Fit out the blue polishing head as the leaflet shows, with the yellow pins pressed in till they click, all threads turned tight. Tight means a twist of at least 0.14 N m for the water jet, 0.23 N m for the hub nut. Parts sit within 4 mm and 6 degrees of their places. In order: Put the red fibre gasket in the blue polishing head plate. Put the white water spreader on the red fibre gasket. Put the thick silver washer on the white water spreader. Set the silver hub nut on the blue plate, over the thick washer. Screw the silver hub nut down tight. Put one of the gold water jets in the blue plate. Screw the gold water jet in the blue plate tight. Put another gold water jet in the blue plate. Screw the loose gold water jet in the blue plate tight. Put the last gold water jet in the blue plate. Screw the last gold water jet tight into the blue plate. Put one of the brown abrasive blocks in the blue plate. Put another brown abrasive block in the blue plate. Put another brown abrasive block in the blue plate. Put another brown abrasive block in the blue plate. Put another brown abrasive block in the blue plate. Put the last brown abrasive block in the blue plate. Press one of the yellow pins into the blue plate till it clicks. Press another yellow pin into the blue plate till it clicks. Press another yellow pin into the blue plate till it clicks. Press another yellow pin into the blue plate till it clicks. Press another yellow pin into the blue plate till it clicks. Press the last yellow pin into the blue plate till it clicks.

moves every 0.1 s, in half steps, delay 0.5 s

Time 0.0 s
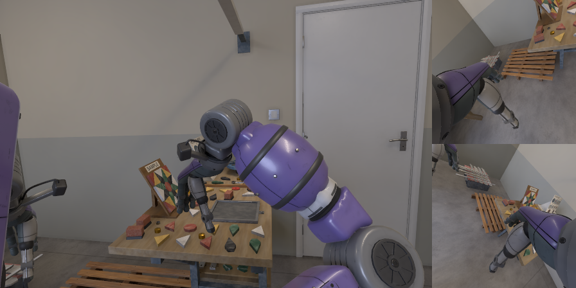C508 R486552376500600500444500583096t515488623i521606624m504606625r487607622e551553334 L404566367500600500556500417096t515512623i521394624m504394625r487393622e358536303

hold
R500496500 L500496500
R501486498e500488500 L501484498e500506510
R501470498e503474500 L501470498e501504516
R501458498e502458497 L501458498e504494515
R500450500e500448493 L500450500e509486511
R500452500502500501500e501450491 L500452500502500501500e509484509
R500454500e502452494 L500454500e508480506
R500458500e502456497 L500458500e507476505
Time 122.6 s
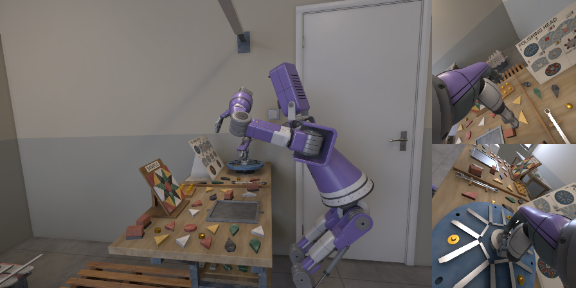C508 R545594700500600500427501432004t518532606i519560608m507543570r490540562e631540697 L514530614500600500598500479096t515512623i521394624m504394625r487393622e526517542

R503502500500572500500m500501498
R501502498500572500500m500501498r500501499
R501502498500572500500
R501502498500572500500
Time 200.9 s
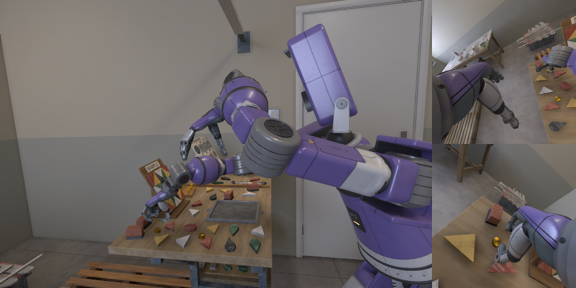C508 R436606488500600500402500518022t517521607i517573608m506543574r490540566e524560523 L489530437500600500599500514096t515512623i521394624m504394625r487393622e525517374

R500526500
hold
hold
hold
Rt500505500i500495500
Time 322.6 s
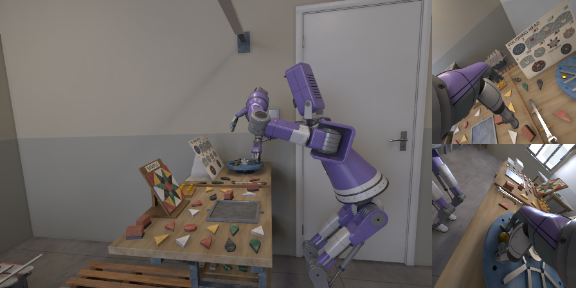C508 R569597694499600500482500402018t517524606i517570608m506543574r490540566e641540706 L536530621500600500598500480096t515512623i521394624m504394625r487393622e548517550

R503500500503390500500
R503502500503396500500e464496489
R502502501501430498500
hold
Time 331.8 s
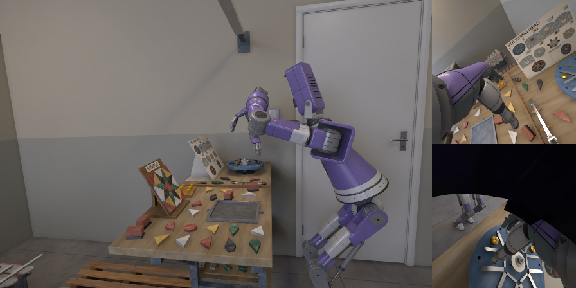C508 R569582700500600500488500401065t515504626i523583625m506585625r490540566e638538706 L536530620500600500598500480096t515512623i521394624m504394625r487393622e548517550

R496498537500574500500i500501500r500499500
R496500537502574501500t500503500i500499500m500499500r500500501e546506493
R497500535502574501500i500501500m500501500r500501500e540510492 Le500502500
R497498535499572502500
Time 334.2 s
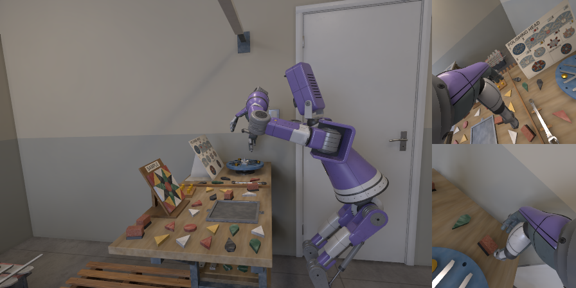C508 R563584746500600500519500598052t515513625i524580625m506580625r490541566e632539706 L536530620500600500598500480096t515512623i521394624m504394625r487393622e548517549

R500500500
hold
R500502500
R500516500500502500500
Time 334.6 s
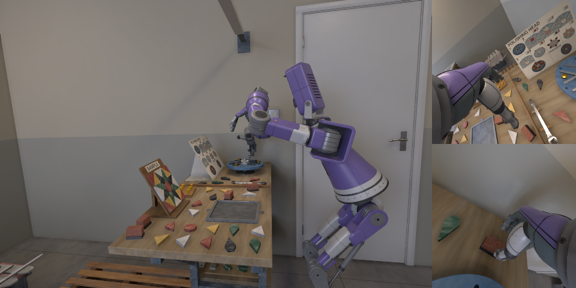C508 R563598749500600499539501592052t515513625i524580625m506580625r490541566e626542705 L536530621500600500598500480096t515512623i521394624m504394625r487393622e548517549

R499530502501506498500
R497538500
R497540500
R500536500
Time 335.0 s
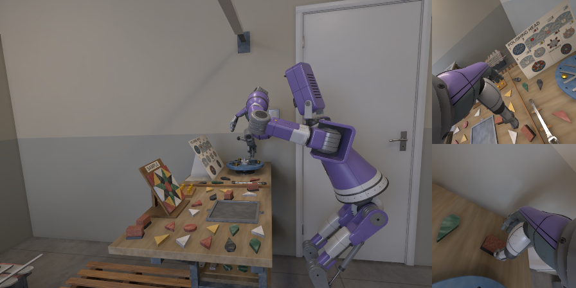C508 R563598749500600500539500592052t515513625i524580625m506580625r490541566e626542705 L536530620500600500598500480096t515512623i521394624m504394625r487393622e548517549

R500528500
R500516500
hold
hold
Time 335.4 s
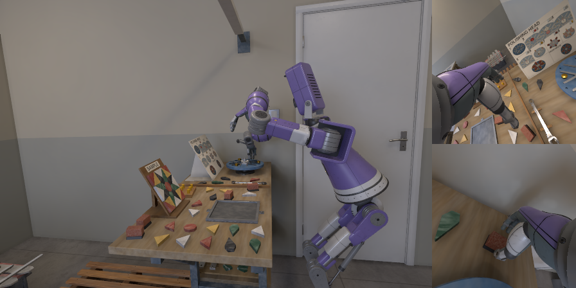C508 R563605749501600500542500591052t515513625i524580625m506580625r490541566e624544704 L536530620500600500598500480096t515512623i521394624m504394625r487393622e548517549

hold
Rt500505500i500495500m500495500
hold
Rt500505500i500495500m500496500
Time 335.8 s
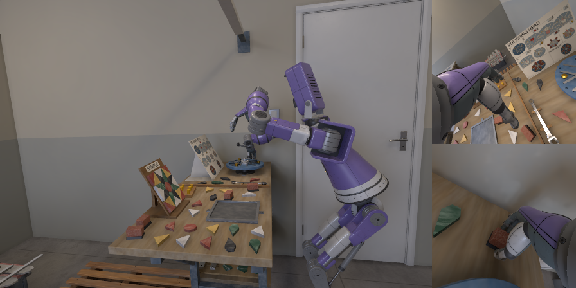C508 R563609749501600500542500591052t515513625i524580625m506580625r490541566e623545704 L536530620500600500598500480096t515512623i521394624m504394625r487393622e548517549

Rt499504500i500495500m500496500
Rt499504500i500495500m500496500
Rt500504500i500495500m500496500
Rt500505500i500495500m500496500
Rt500505500i500495500m500496501
Rt500501500i500495500m500496501
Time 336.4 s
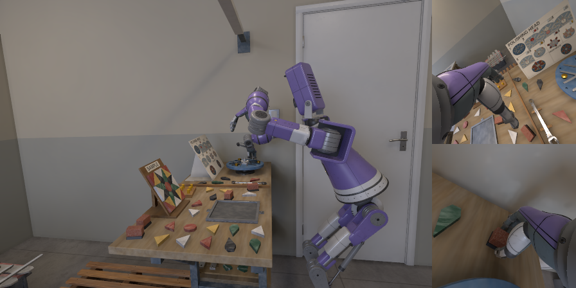C508 R563609749500600500542500591042t516518625i524575625m506575625r490541566e623545704 L536530620500600500598500480096t515512623i521394624m504394625r487393622e548517549

Ri500500499m500495500
Rt501507499i500497499m500498499
Rt502517496i499494498m500496497r500500497
Rt502524493i499490497m500493496
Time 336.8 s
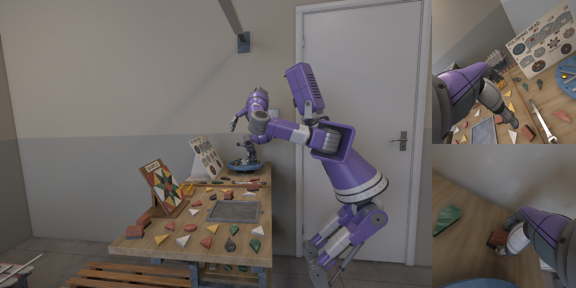C508 R563609749500600500542500591032t515523625i524569626m506570625r490541566e623545704 L536530620500600500598500480096t515512623i521394624m504394625r487393622e548517549

Rt502523493i498489497m500491496r500500497
Rm500490497r500500497
hold
Rt502521494i499488497r500500497
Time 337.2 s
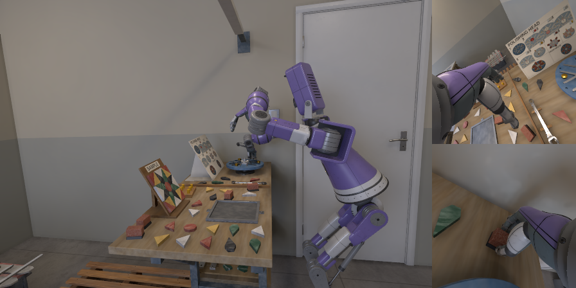C508 R563609749500600500542500591030t515523625i524567625m506568626r490541566e623545704 L536530620500600500598500480096t515512623i521394624m504394625r487393622e548517549

Rr500501497
hold
R500486500r500501497
R500460500
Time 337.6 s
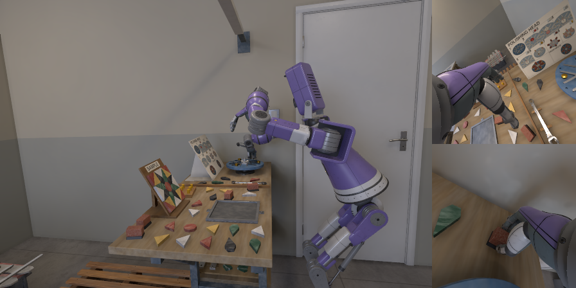C508 R563609749500600500542500591028t515525624i523568625m507568625r490541561e623545704 L536530620500600500598500480096t515512623i521394624m504394625r487393622e548517549

R500432500
R500412500500498503500m499490496r500501499e511470505
R498402496499490502500e517466504
R497392493500478500500
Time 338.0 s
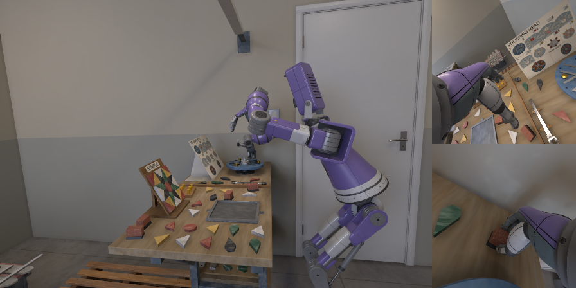C508 R563609749501600500542500591028t515525624i524567625m507568625r490542558e623545704 L536530620500600500598500480096t515512623i521394624m504394625r487393622e548517549

R492408490500460500500
R489442485500442500500
R487474481500430500500
R485492480500428500500
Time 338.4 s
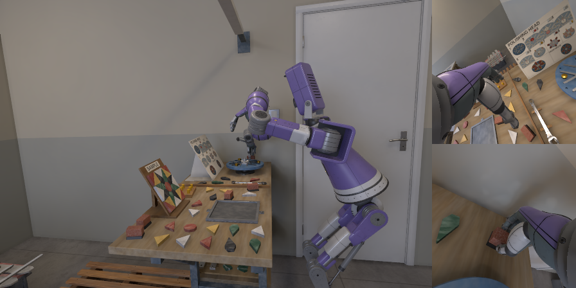C508 R563594749499600500540500592028t515525624i524567625m507568625r490543556e626540705 L536530620500600500598500480096t515512623i521394624m504394625r487393622e548517549

R485500480500426500500
R486502478500426500500
R488500479500426500500
R487500481500426500500
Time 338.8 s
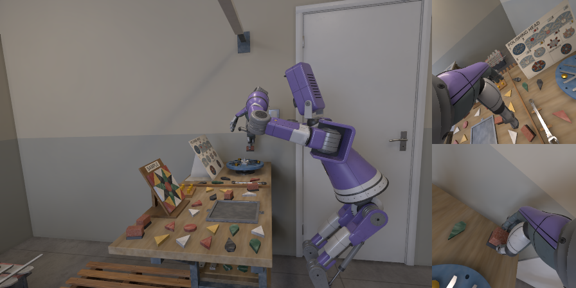C508 R561578747500600500508500600028t515525624i524567625m506568625r490543556e635537706 L536530620500600500598500480096t515512623i521394624m504394625r487393622e548517549

R485500480499424502500
R485500480499426502500
R487502481498428499500
R487508481500428500500
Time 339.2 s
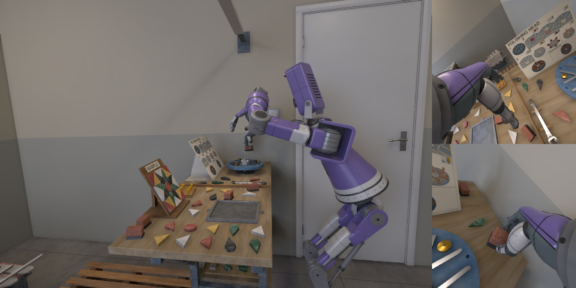C508 R558578742500600500457500590028t515525624i524567625m506568625r490543556e644538706 L536530620500600500598500480096t515512623i521394624m504394625r487393622e548517549

R487526484499440502500
R492550490500462500500
R498560496500482500500
R501554498500494500500
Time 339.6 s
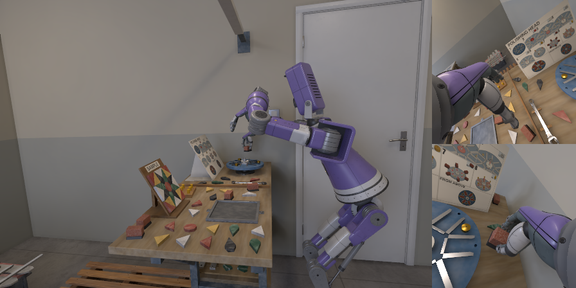C508 R555578738500600500417500555028t515525624i524567625m506568625r490543556e647538706 L536530620500600500598500480096t515512623i521394624m504394625r487393622e548517549

R502538501
R500518500
hold
hold
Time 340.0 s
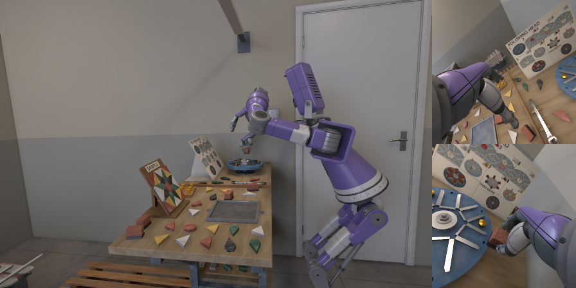C508 R553585735500600500402500522028t515525624i524567625m506568625r490543556e646539706 L536530620500600500598500480096t515512623i521394624m504394625r487393622e548517549

hold
R500500497
R499502494
R497504490
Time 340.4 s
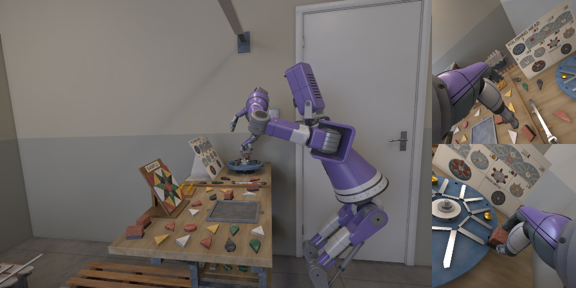C508 R553592735500600500402500520028t515525624i524567625m506568625r490543556e646540706 L536530621500600500598500480096t515512623i521394624m504394625r487393622e548517549

R498504489
R498502486
R498502489
R498502489
R498502489
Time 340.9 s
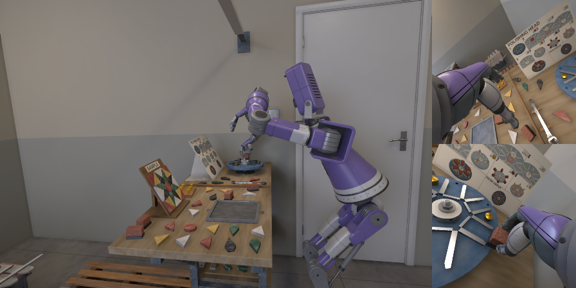C508 R553592734500600500402500521028t515525624i524567625m506568625r490543556e646540706 L536530620500600500598500480096t515512623i521394624m504394625r487393622e548517549

R498502489
R498502486
R498502486
R498500486
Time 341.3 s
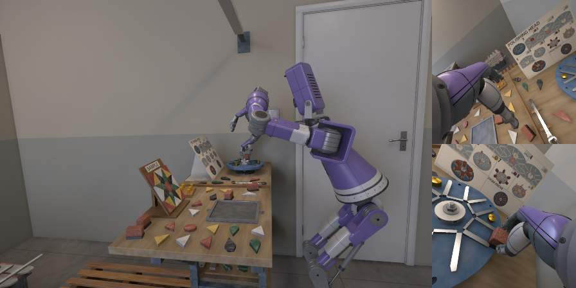C508 R552593732500600500402500520028t515525624i524567625m506568625r490543556e647540706 L536530620500600500598500480096t515512623i521394624m504394625r487393622e548517549

R498500486
R498502486
R498500486
R498500486
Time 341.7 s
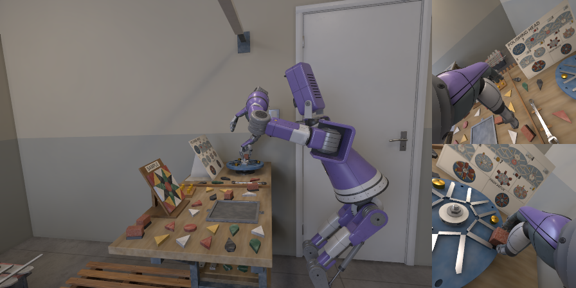C508 R552593729499600500402500521028t514525624i524567625m506568625r490543556e647540706 L536530621500600500598500480096t515512623i521394624m504394625r487393622e548517549

R498500486
R498500486
R498500486
R498502486
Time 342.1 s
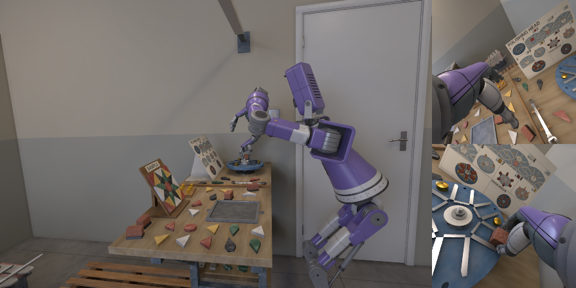C508 R551593727500600500402500521028t514525624i524567625m506568625r490543556e647540706 L536530621500600500598500480096t515512623i521394624m504394625r487393622e548517549

R498500486
R496500488
R496500488
R498500486
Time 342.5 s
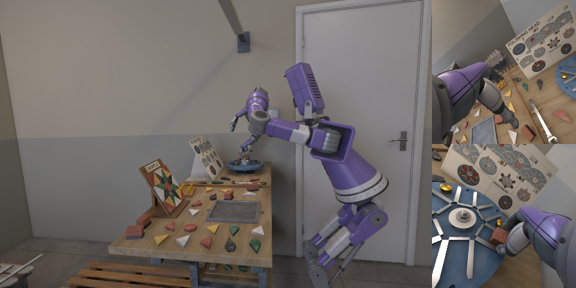C508 R551593724500600500402500521028t514525624i524567625m506568625r490543556e647540706 L536530621500600500598500480096t515512623i521394624m504394625r487393622e548517549

R496500488
R498500489
R498500489
R498500489
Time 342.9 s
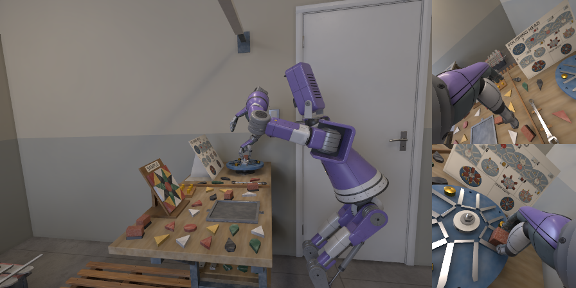C508 R550593722500600500402500521028t515525624i524567625m506568625r490543556e647540706 L536530620500600500598500480096t515512623i521394624m504394625r487393622e548517549

R496500488
R496500488
R497500490
hold
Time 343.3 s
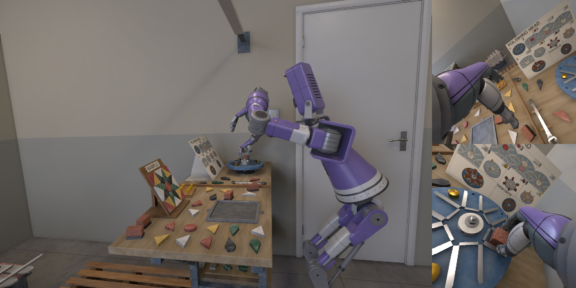C508 R550593720500600500402500521028t515525624i524567625m506568625r490543556e647540706 L536530621500600500598500480096t515512623i521394624m504394625r487393622e548517549

hold
R498498499500500500500
hold
hold
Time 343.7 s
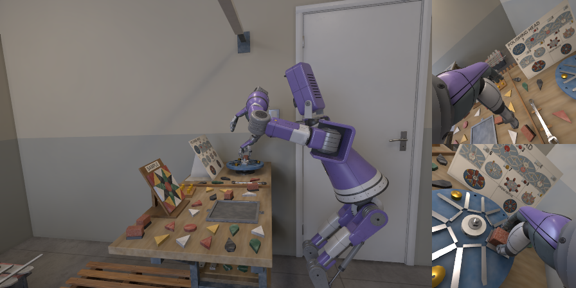C508 R549593718500600500402500521028t514525624i524567625m506568625r490543556e647540706 L536530621500600500598500480096t515512623i521394624m504394625r487393622e548517549

R500500497
R500500500500500500500
hold
hold
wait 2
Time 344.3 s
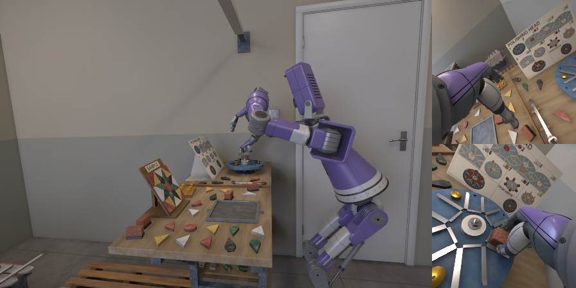C508 R549593718500600500402500521028t514525624i524567625m506568625r490543556e647540706 L536530621500600500598500480096t515512623i521394624m504394625r487393622e548517549

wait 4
R500500497t501513497i499493499m500494499
R497502493500498500500t500502500i500499500m500499500
Rt500499500i500501500m500501500
R499496494t500499500i500502500m500502500
R500474497t501499500i500502500m500502500
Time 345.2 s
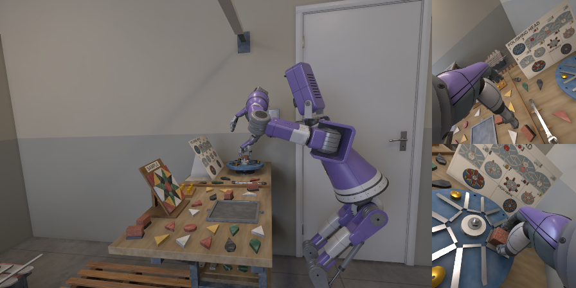C508 R549593718500600500402500521028t515525624i524567625m506568625r490543556e647540706 L536530621500600500598500480096t515512623i521394624m504394625r487393622e548517549

R500452500t501498500i500502500m500503500
R500446500t501493500i500507500m500507500r500499503
R502456501t501494500r500498506
R500476500i500505500r500497507
R500490500t500499500r500499506
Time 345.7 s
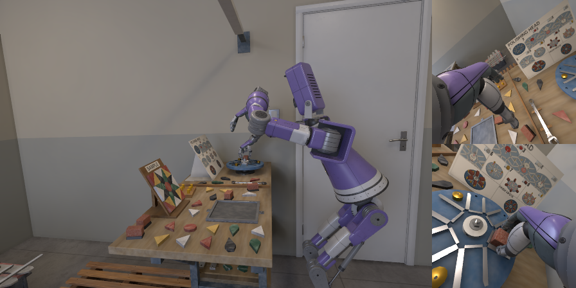C508 R549591717500600500402500520033t514522625i524570626m506570625r490543556e647540706 L536530620500600500598500480096t515512623i521394624m504394625r487393622e548517549

Rr500500504
hold
hold
Rr500500501 B500503504
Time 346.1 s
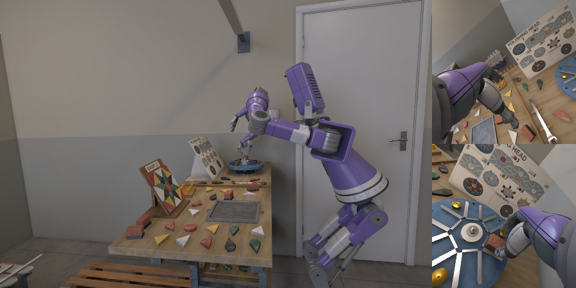C508 R549582717500600500402500521045t515516625i524576626m506577625r490541561e647539706 L536530620500600500598500480096t515512623i521394624m504394625r487393622e548517549

B499509512
B499516522
B498523530
B498528536
B497532541
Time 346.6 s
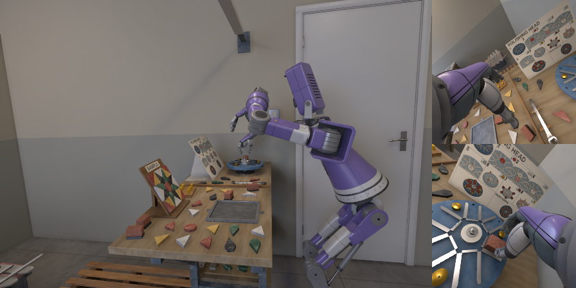C508 R549582717500600500402500520046t515516625i524577626m506577625r490540565e646539706 L536530620500600500598500480096t515512623i521394624m504394625r487393622e548517549

B496534545
B496535546
B496535547
B497534546
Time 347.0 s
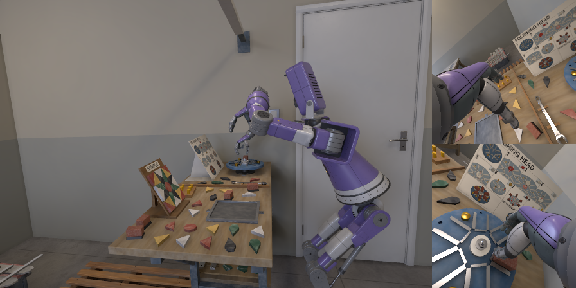C508 R539582703500600500401500514046t515516625i524577626m506577625r490540566e635539696 L532530606500600500599500486096t515512623i521394624m504394625r487393622e550517532

B497532542
B497528536
B498523530
B499516521
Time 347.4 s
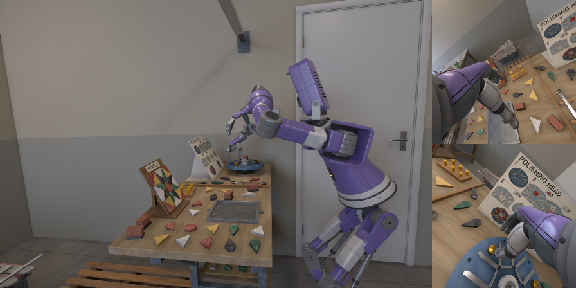C508 R522582673500600500400500501046t515516625i524577626m506577625r490540566e618539679 L529530576500600500600500499096t515512623i521394624m504394625r487393622e556517505

B499509513
hold
hold
hold
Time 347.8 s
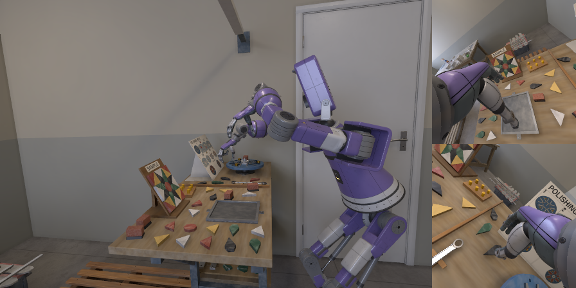C508 R511582644500600500401500489046t515516625i524577626m506577625r490540566e606539663 L528530548500600500599500511096t515512623i521394624m504394625r487393622e563517483

hold
hold
hold
hold
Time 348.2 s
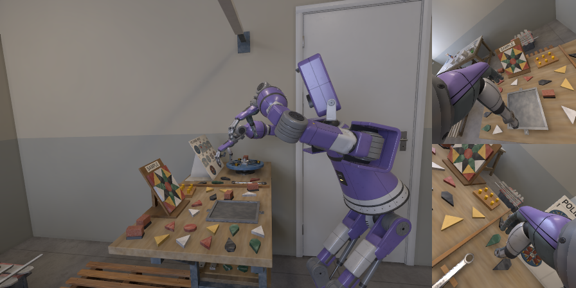C508 R508582636500600500401500486046t515516625i524577626m506577625r490540566e604539659 L529530541500600500599500515096t515512623i521394624m504394625r487393622e565517479

R516506484500480500500i500501500m500501500
R533514467500460500500t500497500i500503500m500503500
R548520453500442500500m500503500
R555524443500432500500
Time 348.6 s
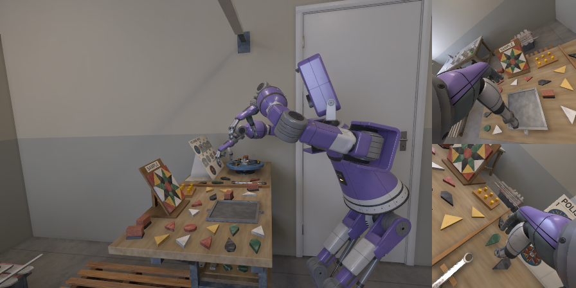C508 R508582637500600500401500486046t515516625i524577626m506577625r490540566e604539660 L529530541500600500599500515096t515512623i521394624m504394625r487393622e565517479

R559528437500424500500
R561528438498424499500
R561526438498424499500
R562526436498422499500
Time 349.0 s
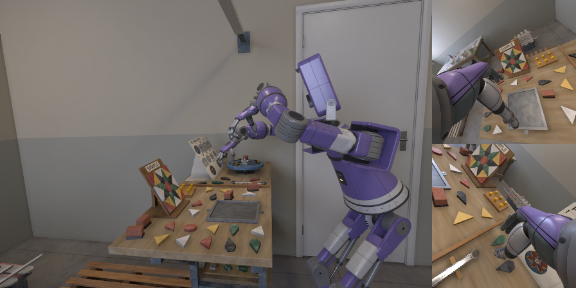C508 R514584631500600500408500462050t515514625i524579626m506579625r490540566e607539660 L529530541500600500599500514096t515512623i521394624m504394625r487393622e565517479

R562528436500422500500
R560526439500426500500
R560526439500428497500
R552522446500434497500
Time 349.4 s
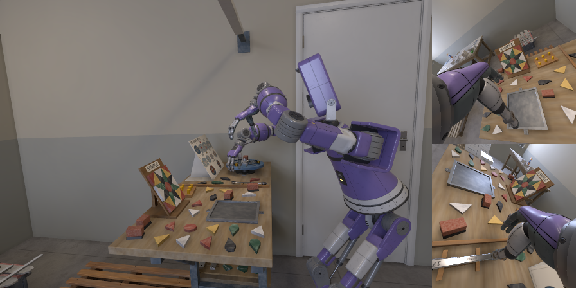C508 R527590618499600500440500420052t515513625i524580626m506580625r490540566e609539661 L529530541500600500599500515096t515512623i521394624m504394625r487393622e565517479

R539516459498450499500
R527512472500464500500
R515506486
R503502495500494500500
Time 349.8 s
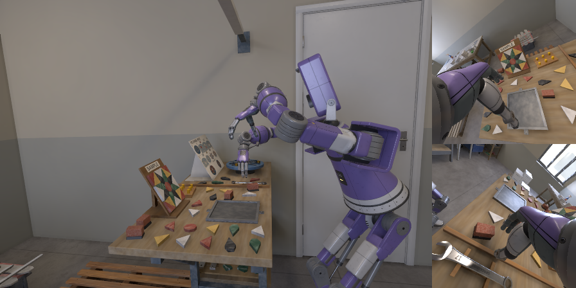C508 R540595605499600500491500400052t515513625i524580626m506580625r490540566e605541660 L529530541500600500599500515096t515512623i521394624m504394625r487393622e565517479

R500500500
hold
R500502500
R498514499501502498500
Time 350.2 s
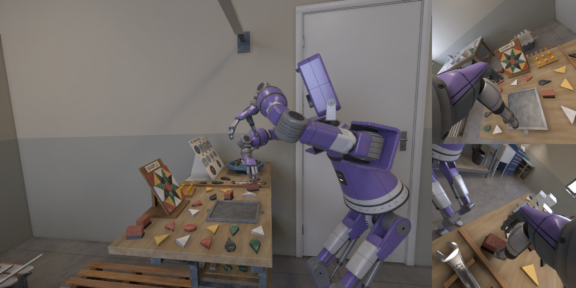C508 R546598599500600500518500402052t515513625i524580626m506580625r490540566e601542658 L529530541500600500599500515096t515512623i521394624m504394625r487393622e565517479

R497528498
R497536498500502500500
R498536499
R500534500
R502526501
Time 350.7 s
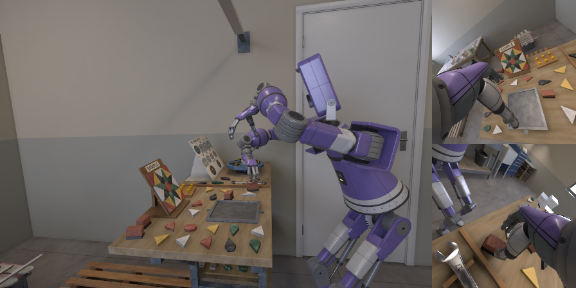C508 R546598599500600500519500402052t515513625i524580626m506580625r490540566e600542658 L529530541500600500599500514096t515512623i521394624m504394625r487393622e565517479

R500514500
hold
R500500500
hold
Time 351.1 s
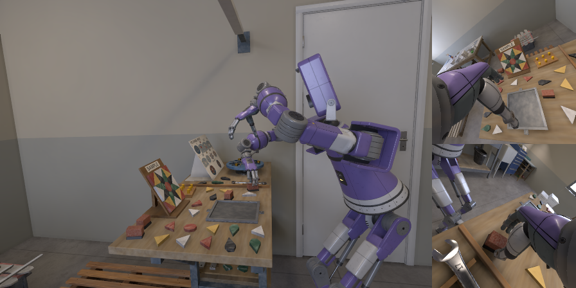C508 R546606598500600500518500402052t515513625i524580626m506580625r490540566e599544658 L529530541500600500599500515096t515512623i521394624m504394625r487393622e565517479

Rt500504500i500497500m500497500
Rt500506500i500495500m500495500
Ri500495500m500495500
Rt500505500i500494500m500495500
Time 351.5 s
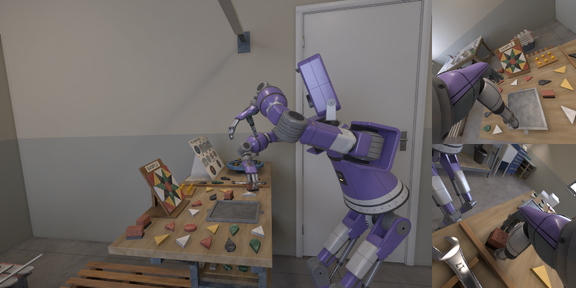C508 R546608598500600500518500402052t515513625i524580626m506580625r490540566e599544658 L529530541500600500599500515096t515512623i521394624m504394625r487393622e565517479

Rt500505500i500494500m500495500
Ri500494500m500495500
Rt500505500i500494500m500495500
Rt500501500i500494500m500495500
Ri500499500m500495500
Rt500506499i499497499m500498499
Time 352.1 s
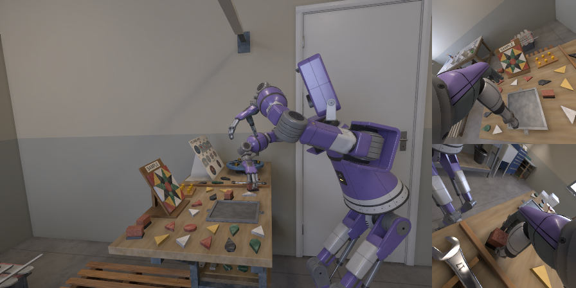C508 R546608598500600500518500402038t515520625i524573626m506573625r490540566e599544658 L529530541500600500599500515096t515512623i521394624m504394625r487393622e565517479

Rt501516497i499494498m500496498r500500498
Rt502523494i499490497m500493497r500500497
Rt502524493i499488497m499491496r500500497
Ri498487496m499489496r500500497
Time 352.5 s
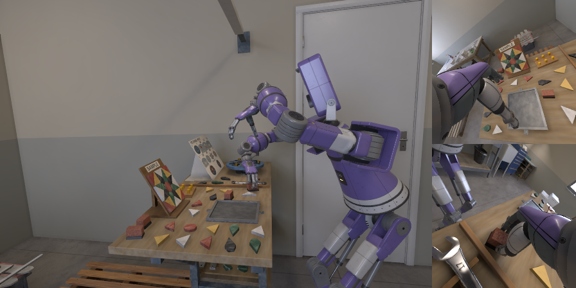C508 R546608598500600500518500402031t515522625i524567626m506568626r490540566e599544658 L529530541500600500599500515096t515512623i521394624m504394625r487393622e565517479

R500500500r500500497
Rr500500497
Rr500501497
R500496500
